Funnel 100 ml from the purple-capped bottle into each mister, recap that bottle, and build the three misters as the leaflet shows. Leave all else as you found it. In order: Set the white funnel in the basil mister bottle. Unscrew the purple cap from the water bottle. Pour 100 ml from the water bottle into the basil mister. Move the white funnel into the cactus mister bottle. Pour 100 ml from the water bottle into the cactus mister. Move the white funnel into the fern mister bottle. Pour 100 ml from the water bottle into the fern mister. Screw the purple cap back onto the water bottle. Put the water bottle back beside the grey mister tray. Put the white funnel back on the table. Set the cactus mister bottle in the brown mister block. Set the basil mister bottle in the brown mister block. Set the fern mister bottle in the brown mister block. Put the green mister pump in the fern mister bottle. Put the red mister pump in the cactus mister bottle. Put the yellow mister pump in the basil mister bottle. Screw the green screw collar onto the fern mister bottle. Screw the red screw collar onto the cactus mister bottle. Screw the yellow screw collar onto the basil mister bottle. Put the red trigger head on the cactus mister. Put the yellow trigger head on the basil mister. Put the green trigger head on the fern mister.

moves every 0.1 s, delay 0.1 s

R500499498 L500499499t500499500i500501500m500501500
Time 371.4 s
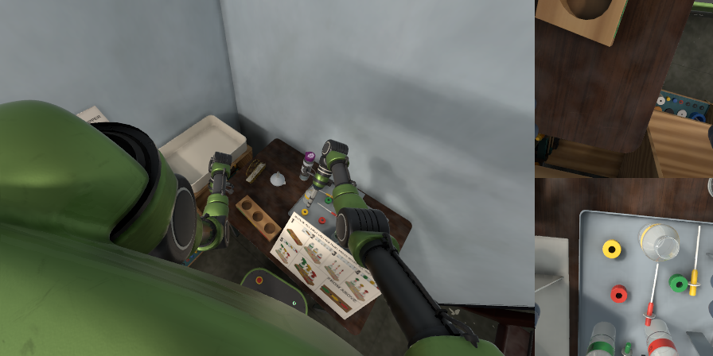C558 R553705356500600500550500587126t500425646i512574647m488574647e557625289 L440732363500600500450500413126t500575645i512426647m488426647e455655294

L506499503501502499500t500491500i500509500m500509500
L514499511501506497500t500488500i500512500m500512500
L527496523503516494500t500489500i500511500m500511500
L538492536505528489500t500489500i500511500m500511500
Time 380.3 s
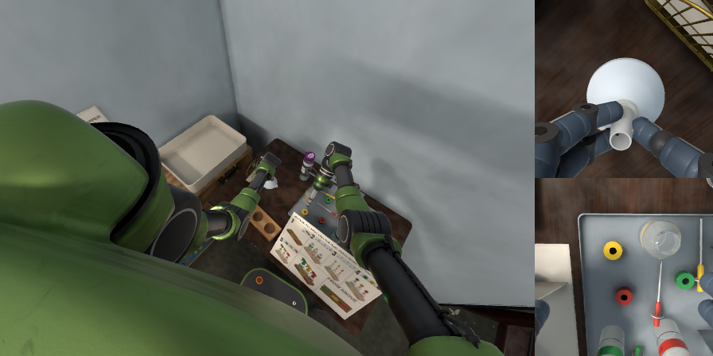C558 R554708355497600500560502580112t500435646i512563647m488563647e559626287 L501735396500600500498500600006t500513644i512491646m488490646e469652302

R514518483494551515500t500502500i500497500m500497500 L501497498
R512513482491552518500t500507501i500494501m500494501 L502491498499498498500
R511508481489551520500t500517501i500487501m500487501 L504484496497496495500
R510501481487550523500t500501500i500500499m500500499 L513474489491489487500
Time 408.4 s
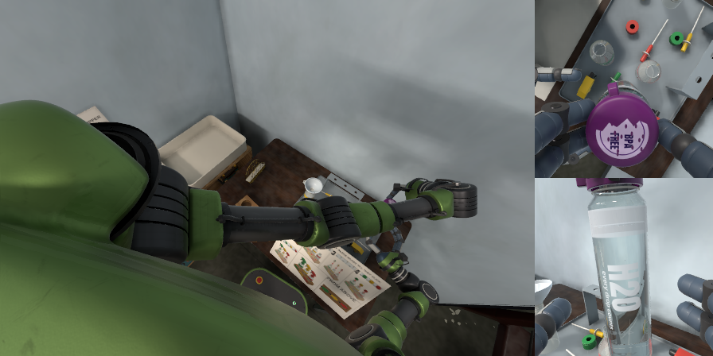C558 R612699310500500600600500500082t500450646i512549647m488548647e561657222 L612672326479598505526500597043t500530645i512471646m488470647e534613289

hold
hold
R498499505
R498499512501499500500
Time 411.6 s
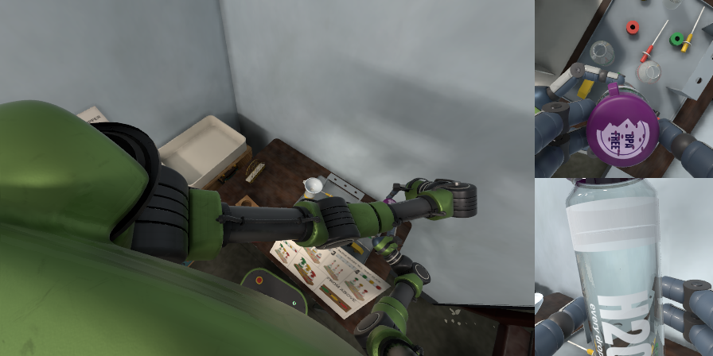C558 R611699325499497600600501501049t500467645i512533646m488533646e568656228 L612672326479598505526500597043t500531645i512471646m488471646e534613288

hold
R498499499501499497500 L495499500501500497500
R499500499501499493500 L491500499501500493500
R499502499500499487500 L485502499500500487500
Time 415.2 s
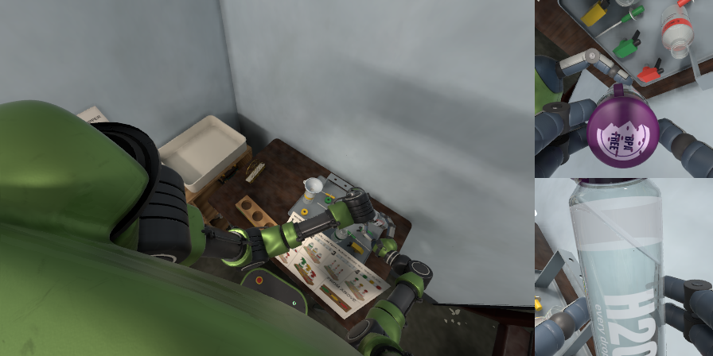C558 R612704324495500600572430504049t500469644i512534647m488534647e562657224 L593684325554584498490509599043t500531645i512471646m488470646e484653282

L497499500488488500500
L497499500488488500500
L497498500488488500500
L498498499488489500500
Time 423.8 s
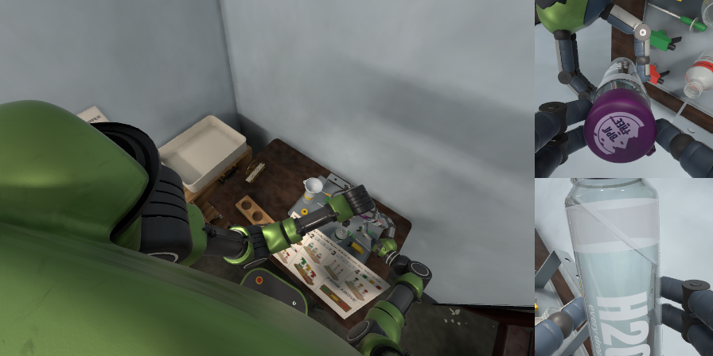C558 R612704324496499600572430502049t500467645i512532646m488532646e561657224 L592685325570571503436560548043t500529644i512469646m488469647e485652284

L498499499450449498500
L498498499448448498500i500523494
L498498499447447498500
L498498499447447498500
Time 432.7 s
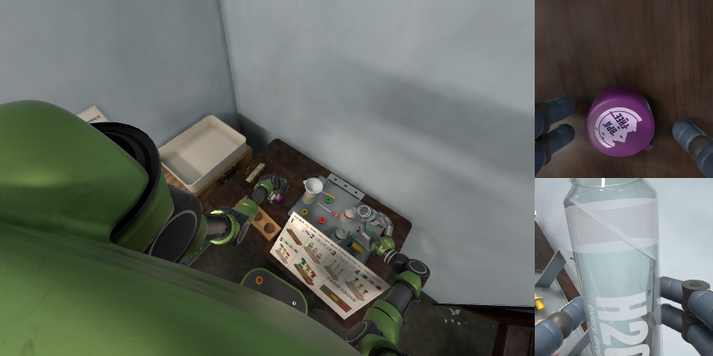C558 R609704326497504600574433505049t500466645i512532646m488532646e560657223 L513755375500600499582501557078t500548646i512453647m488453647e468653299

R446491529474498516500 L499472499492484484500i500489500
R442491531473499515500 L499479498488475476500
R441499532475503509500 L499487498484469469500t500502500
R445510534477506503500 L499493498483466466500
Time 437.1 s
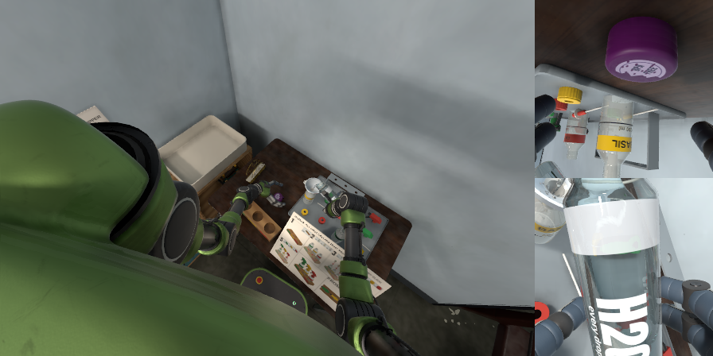C558 R577713349529574561569439540049t500467645i512532646m488532646e556655237 L516745373582557501499500600104t500561646i512440647m488440647e460656291

hold
hold
R500498498500500499500
R500497498499500498500
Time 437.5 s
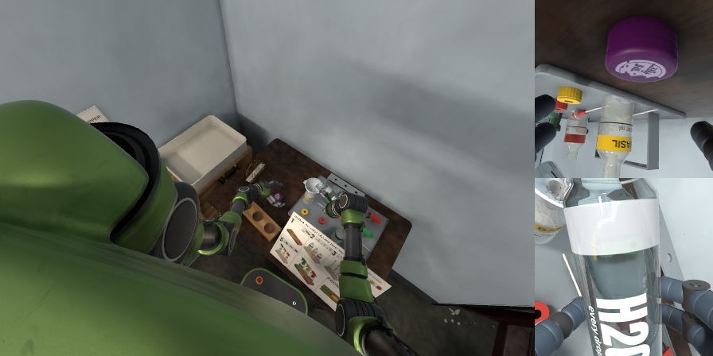C558 R577713349529574561569439540049t500467645i512532646m488532646e556655237 L516745373582557501499500600104t500561646i512440647m488440647e460656291

hold
hold
hold
hold
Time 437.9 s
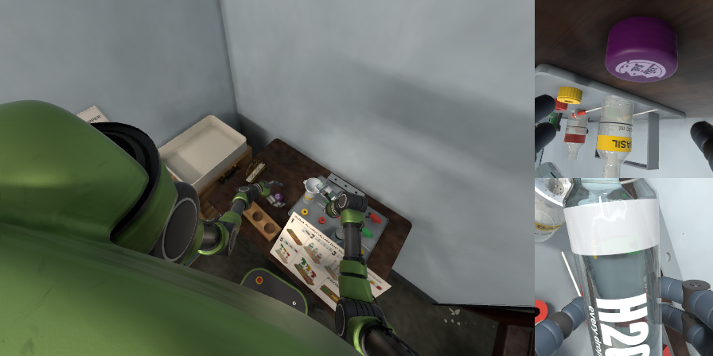C558 R577713349530574560568439541049t500467645i512532646m488532646e556655237 L516745373582557501499500600104t500561646i512440647m488440647e460656291

hold
hold
hold
R499498499499500499500
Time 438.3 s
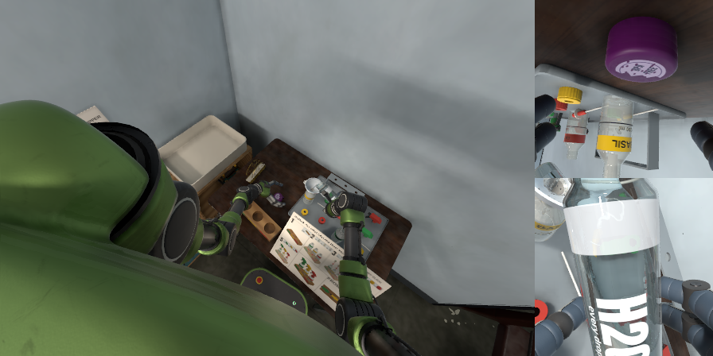C558 R577713349530574560568439541049t500467645i512532646m488532646e556655237 L516745373582557501499500600104t500561646i512440647m488440647e460656291

R499497499498500498500
hold
hold
R500498498
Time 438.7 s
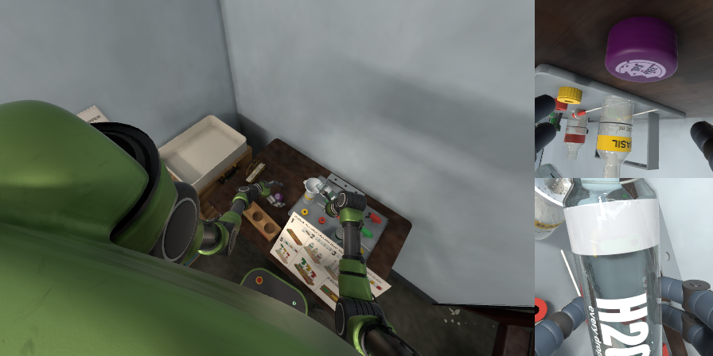C558 R577712349532574559567438542049t500467645i512532646m488532646e556655238 L516745373582557501499500600104t500561646i512440647m488440647e460656291

hold
hold
hold
hold
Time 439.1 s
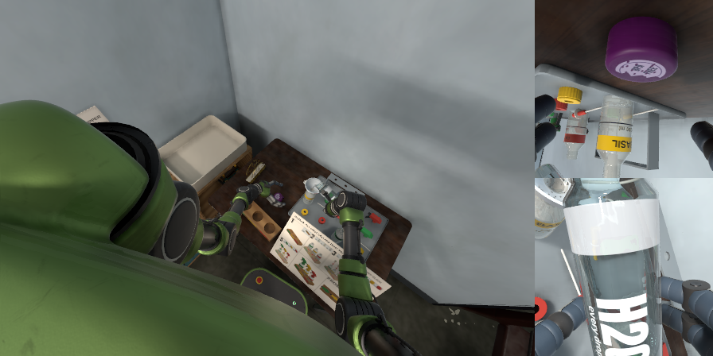C558 R577712349532574559567438542049t500467645i512532646m488532646e556655238 L516745373582557501499500600104t500561646i512440647m488440647e460656291

hold
R499497499499500498500
R499496499498500497500
hold
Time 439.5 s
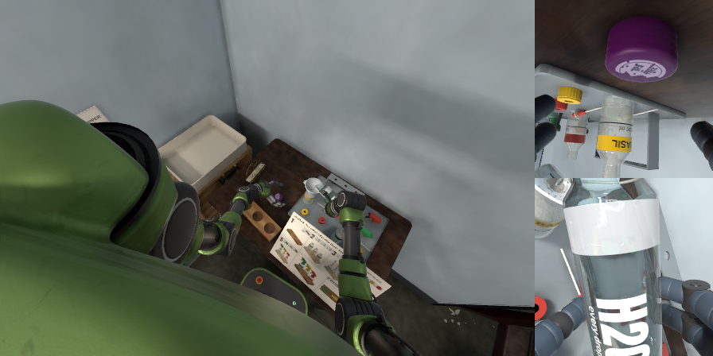C558 R577712349533574558566438542049t500467645i512532646m488532646e556655238 L516745373582557501499500600104t500561646i512440647m488440647e460656291

hold
hold
hold
hold
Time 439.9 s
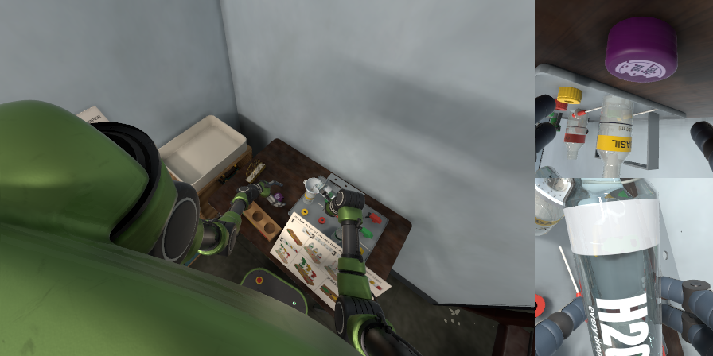C558 R577712349534574558565437543049t500467645i512532646m488532646e556655239 L517745373582557501499500600104t500561646i512440647m488440647e460656291

hold
R500498498499500500500
R500497499499500499500
R500497499498500499500
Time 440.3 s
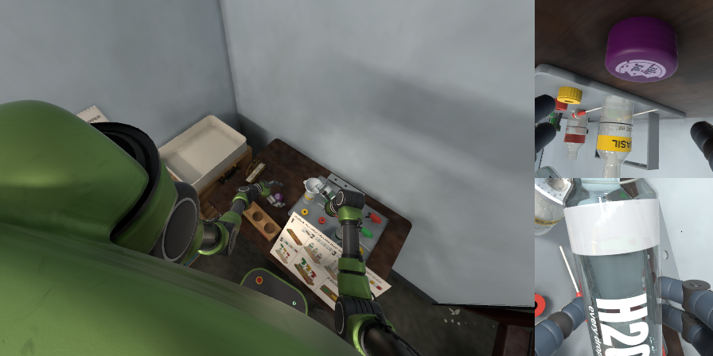C558 R577711349534575557565438543049t500467645i512532646m488532646e556655239 L516745373582557501499500600104t500561646i512440647m488440647e460656291

hold
hold
hold
hold
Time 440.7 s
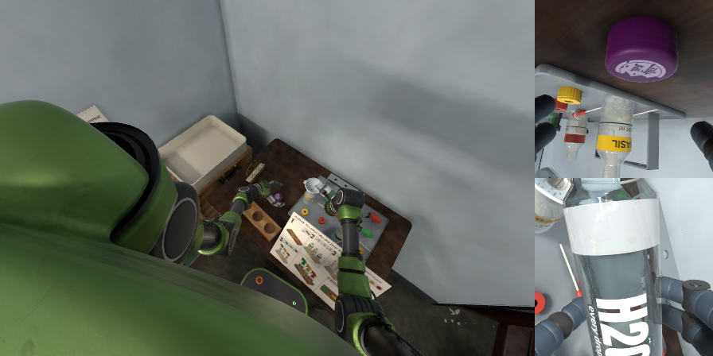C558 R577711349534575556565438544049t500467645i512532646m488532646e556655240 L516745373582557501499500600104t500561646i512440647m488440647e460656291

hold
hold
R500498498500500499500
hold
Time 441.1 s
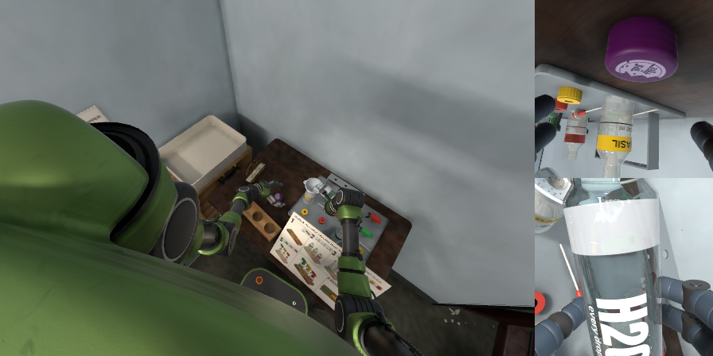C558 R577711349534575556565438544049t500467645i512532646m488532646e556655240 L516745373582557501499500600104t500561646i512440647m488440647e460656291

R500497498499500498500
hold
R499497499
hold
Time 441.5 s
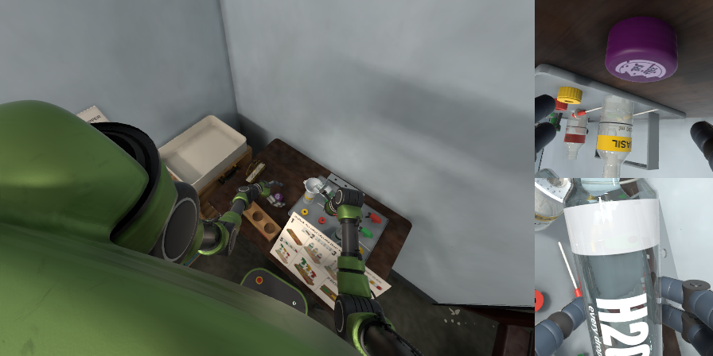C558 R577711349535575556564437545049t500467645i512532646m488532646e556655240 L516745373582557501499500600104t500561646i512440647m488440647e460656291

hold
hold
hold
hold
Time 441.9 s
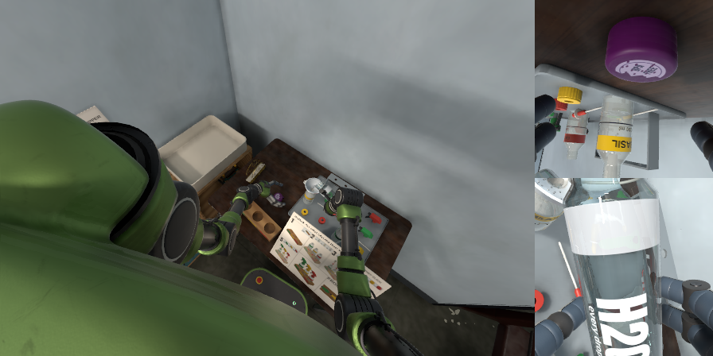C558 R577711349535575556564437545049t500467645i512532646m488532646e556655240 L516745373582557501499500600104t500561646i512440647m488440647e460656291

hold
R500498499499500499500
R500497499
hold
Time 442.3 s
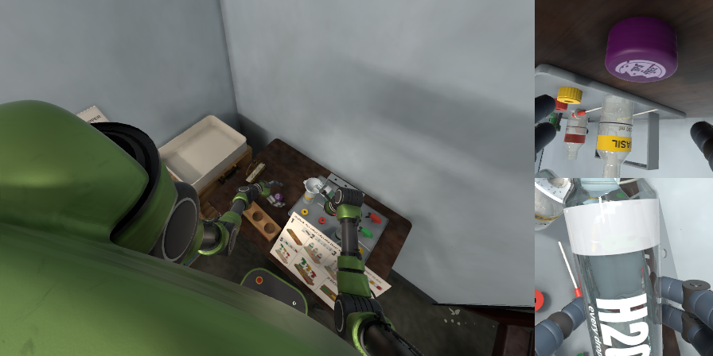C558 R577711349536575555563437545049t500467645i512532646m488532646e556655240 L516745373582557501499500600104t500561646i512440647m488440647e460656291

R500498499499500499500
hold
hold
hold
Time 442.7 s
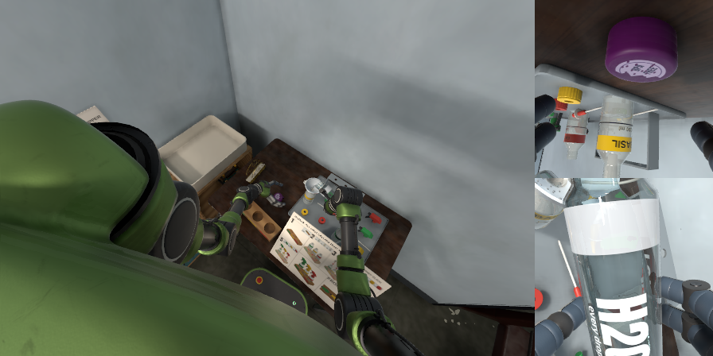C558 R577711349536576555563437546049t500467645i512532646m488532646e556655241 L517745373582557501499500600104t500561646i512440647m488440647e460656291

hold
hold
hold
hold
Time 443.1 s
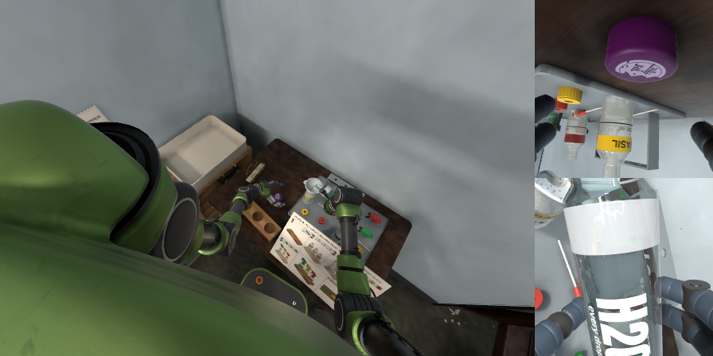C558 R577711349536576554563437546049t500467645i512532646m488532646e556655241 L517745373582557501499500600104t500561646i512440647m488440647e460656291

hold
hold
hold
hold
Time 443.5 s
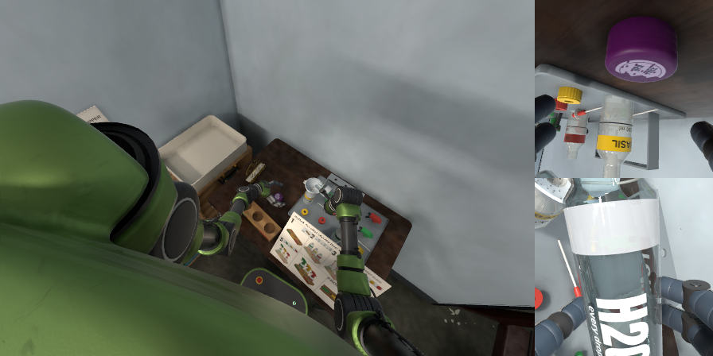C558 R577711349536576555563437546049t500467645i512532646m488532646e556655241 L517745373582557501499500600104t500561646i512440647m488440647e460656291

hold
hold
hold
hold
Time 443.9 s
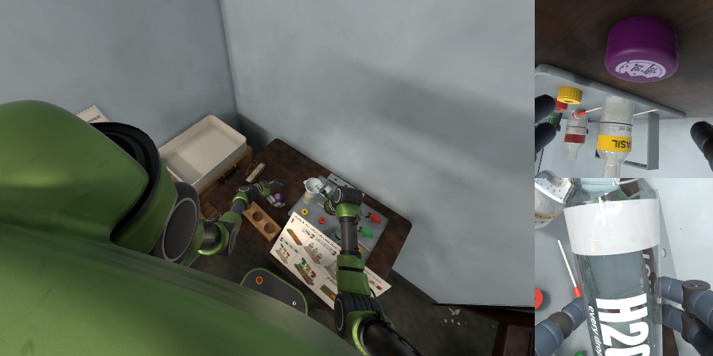C558 R577711349536576555563437546049t500467645i512532646m488532646e556655241 L517745373582557501499500600104t500561646i512440647m488440647e460656291

hold
hold
hold
hold
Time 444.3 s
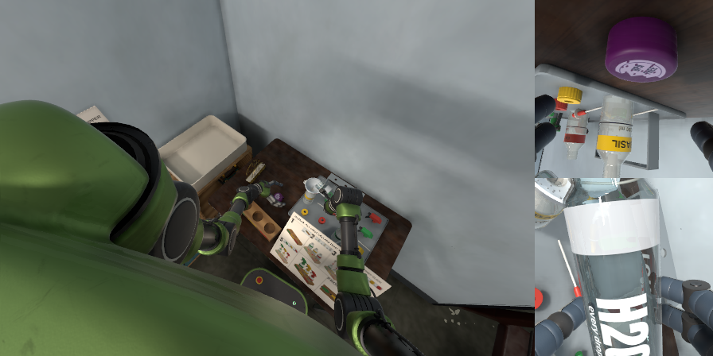C558 R577711349536576554563437546049t500467645i512532646m488532646e556655241 L517745373582557501499500600104t500561646i512440647m488440647e460656291

hold
hold
hold
hold
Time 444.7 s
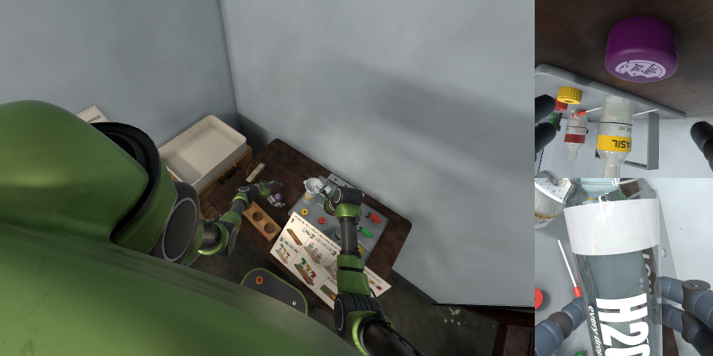C558 R577711349536576554563437546049t500467645i512532646m488532646e556655241 L517745373582557501499500600104t500561646i512440647m488440647e460656291

hold
hold
hold
hold
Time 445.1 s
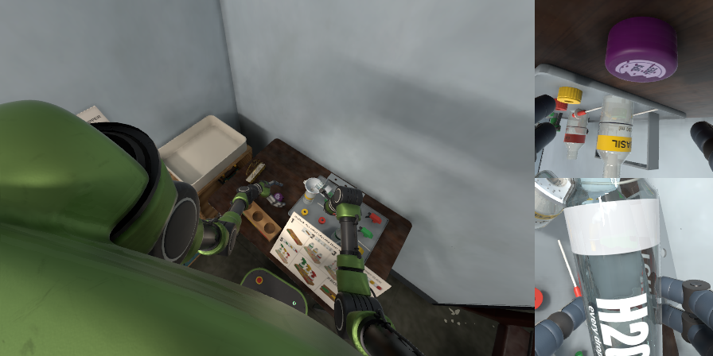C558 R577711349536576555563437546049t500467645i512532646m488532646e556655241 L517745373582557501499500600104t500561646i512440647m488440647e460656291

R500500498502500502500
R500502498504500504500
R500505498507500507500
R500507498510500509500
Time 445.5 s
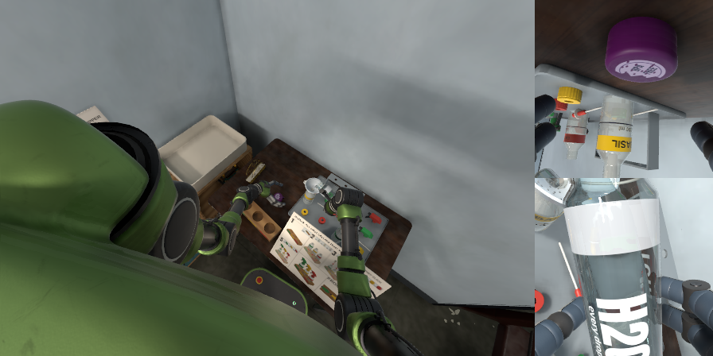C558 R577711349534575556564438544049t500467645i512532646m488532646e556655240 L517745373582557501499500600104t500561646i512440647m488440647e460656291

R500509498512500511500
R500510498512500512500
R499509499512500512500
R499507500511500511500
